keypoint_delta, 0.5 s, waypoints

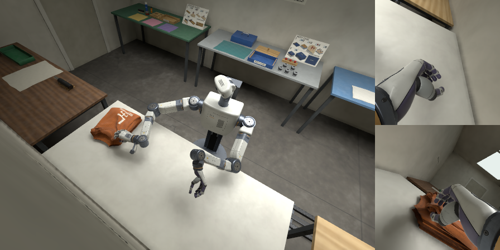R -452 1097 726, -67 71 23, -67 -71 23, 28, tips 15 25 124, 21 68 125, 4 68 125, -13 69 122, -28 70 109. L 105 1008 311, -54 47 -69, -84 -37 40, 24, tips 15 -27 124, 21 -66 125, 4 -67 125, -12 -67 122, -28 -69 109. Base. Camera 1183, 5 77 63, 100 -7 0

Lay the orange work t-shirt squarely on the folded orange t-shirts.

R521444514527519475509523468t500500500i500500500m500500500r500500500l500500500 L500500500504501499496498502t500500500i500500500m500500500r500499500l500500500 B500500500
